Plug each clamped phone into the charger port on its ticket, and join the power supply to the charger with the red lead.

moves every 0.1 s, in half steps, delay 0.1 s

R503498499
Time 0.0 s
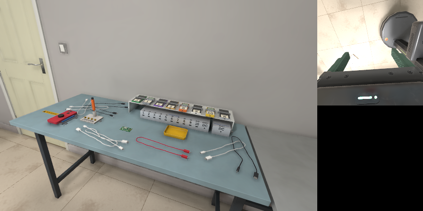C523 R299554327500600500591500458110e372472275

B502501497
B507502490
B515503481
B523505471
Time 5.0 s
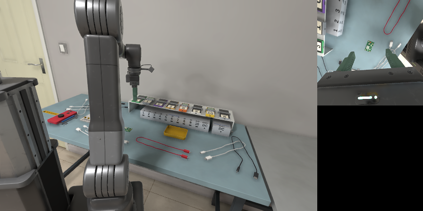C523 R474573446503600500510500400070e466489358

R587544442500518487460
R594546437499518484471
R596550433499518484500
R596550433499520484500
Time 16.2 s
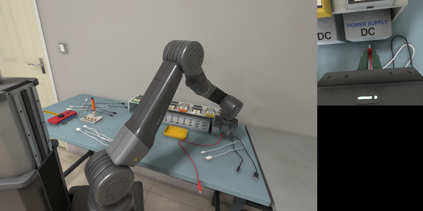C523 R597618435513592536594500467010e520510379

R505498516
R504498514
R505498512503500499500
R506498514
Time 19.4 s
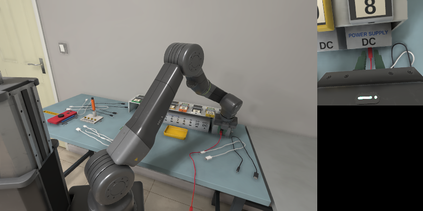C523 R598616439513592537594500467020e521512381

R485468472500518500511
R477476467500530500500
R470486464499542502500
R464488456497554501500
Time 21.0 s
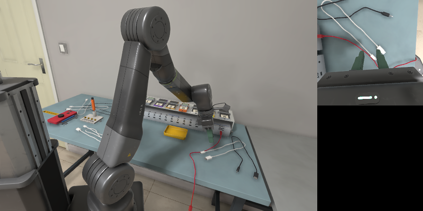C523 R568603400531594489465501406031e492493364

R457488448501566503500
R457488448501566503500
R457486448501564503500
R459488449502562501500
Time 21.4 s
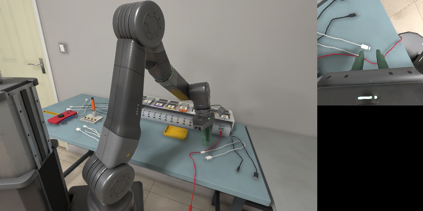C523 R559601389521595477425500434031e488491360

R462490453502558501500
R467490460502550501500
R474492468502540501500
R481494476502528501500
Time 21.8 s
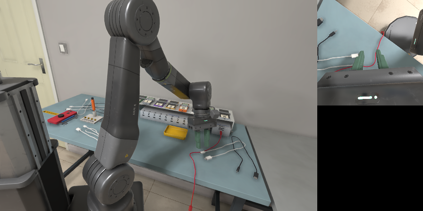C523 R552599380510595472405501468031e484489355

R485494481501516503500
R490496488
hold
hold
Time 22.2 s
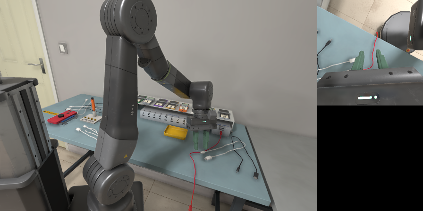C523 R549598377506596472402500478031e483489353

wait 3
R500500500
hold
R500500500
hold
hold
R498510495501506498500
R495522488501512498500
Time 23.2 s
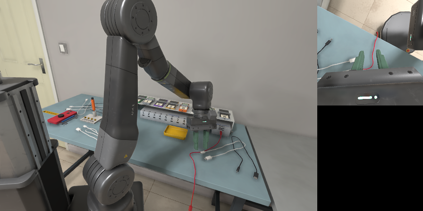C523 R549598377506596472402500479031e483489353

R491536482500520500500
R489546478498526499500
R488558476498530499500
R488562476500530500500
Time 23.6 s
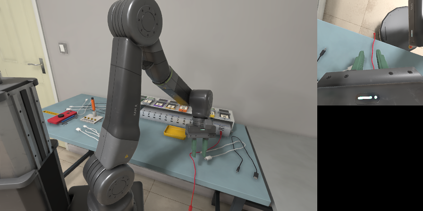C523 R547607373502595470400501495031e486490355

R490560481500522500500
R494554490500512500500
R497546496
R499534497
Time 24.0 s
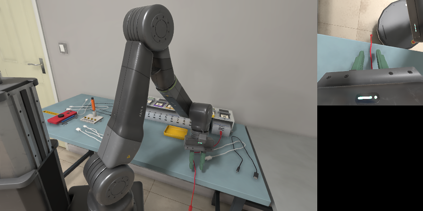C523 R546620370498595470400500509031e493492361

R499518497
hold
hold
R498498499500500500469
hold
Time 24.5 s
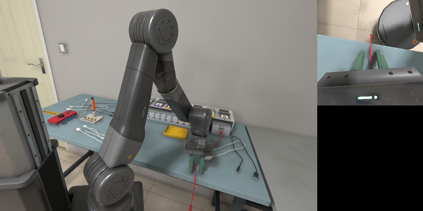C523 R546623370498595470400500508031e497494364

hold
hold
hold
hold
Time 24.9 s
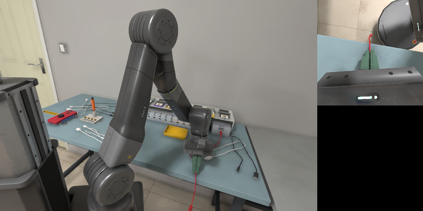C523 R546623370498595470400500508002e497494364

hold
hold
hold
hold
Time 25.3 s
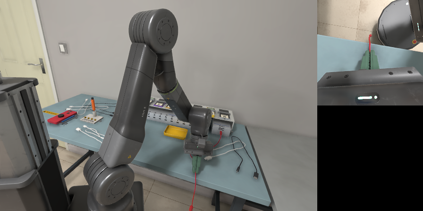C523 R546623370498595470400500508002e497494364

hold
R502490501503498499500
R503476504503496499500
R503462506503494499500
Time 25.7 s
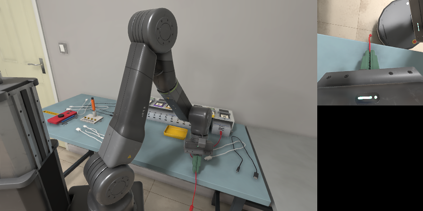C523 R546622370498596471400500507002e496494363

R504452509504492500500
R506440510506492501500
R510430512506490501500
R511426513504486500500
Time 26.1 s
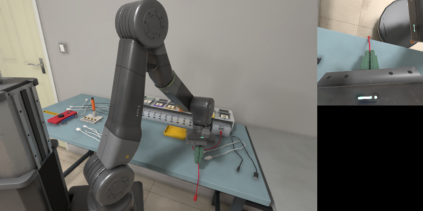C523 R547610373500597474400500502002e490491357

R513426514504484500500
R515430515506484501500
R518432514506482501500
R518436514504480500500
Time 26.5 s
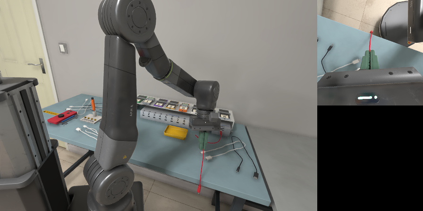C523 R550597375502598478400500492002e482488350

R519440515504478500500
R521444516504476500500
R524446515504476500500
R524450515504474502500
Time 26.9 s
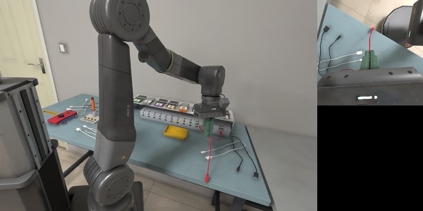C523 R555582379505598483404500473002e479488347

R522454514504474502500
R520460513502476501500
R519464510502480501500
R514472507502484501500
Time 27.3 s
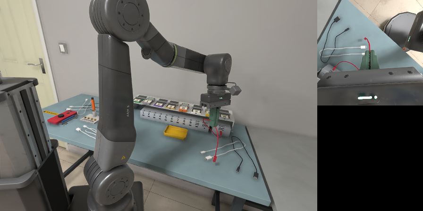C523 R559573382507599486410500456002e479488347

R511480506502488501500
hold
R502496501500498500500
hold
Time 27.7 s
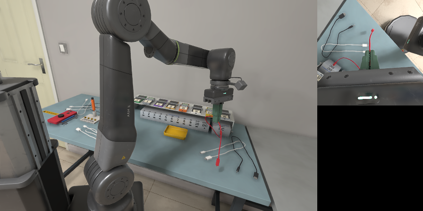C523 R561569383507599487414500450002e479488347

hold
R498500499
hold
hold
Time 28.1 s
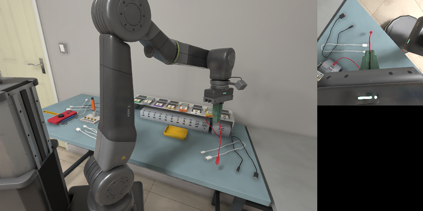C523 R561569383508599487414500450002e479488347

hold
hold
hold
hold
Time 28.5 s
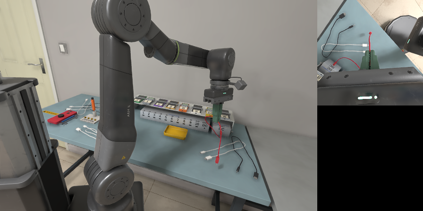C523 R561569383508599487414500450002e479488347

hold
hold
hold
hold
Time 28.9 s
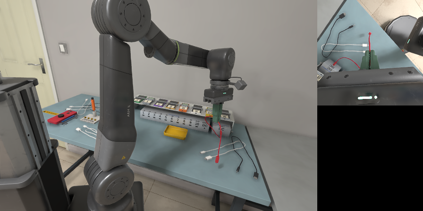C523 R561569383508599487414500450002e479488347

hold
hold
R499510502
R500522504500498500500
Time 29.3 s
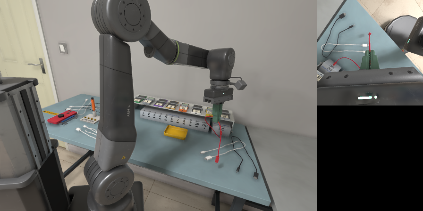C523 R561569383508599487414500450002e479488347

R500534509500496500500
R499540511500494500500
R496544512500494500500
R491544513501494498500
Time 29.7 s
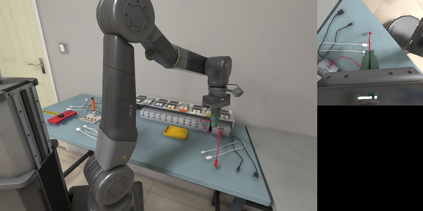C523 R561577386508599487415500447002e481488349

R477540517
R460536520500496500500
R450532521502494501500
R445528523502494501500
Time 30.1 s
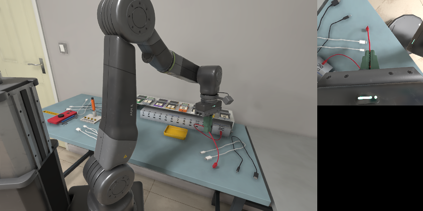C523 R556586390509599487417500444002e481488351

R445528523500496500500
R445530523500496500500
R449536520502494501500
R451540519502494501500
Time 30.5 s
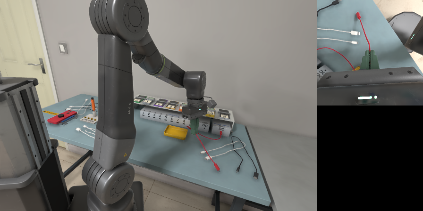C523 R544592395510599488419500441002e478488350

R455544517500494500500
R459550512500494500500
R467556507502492501500
R472560506502492501500
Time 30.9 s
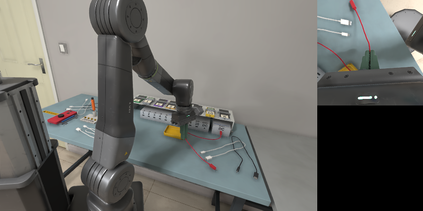C523 R535603398510599488422500437002e477488353

R477560506500492500500
R480560503500492500500
R486554501500494500500
R488546501502496501500
